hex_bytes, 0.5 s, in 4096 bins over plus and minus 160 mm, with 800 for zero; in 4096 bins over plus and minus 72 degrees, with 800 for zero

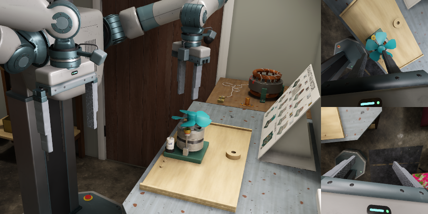R -193 371 702, 0 100 0, -54 0 -84, 128. L 108 406 1093, 0 100 0, 68 0 -74, 54. Base. Camera 635, 1 39 92, 100 -4 0

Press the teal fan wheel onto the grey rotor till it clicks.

8047FE8018008008000007F96B97907FE8017FF341800800800
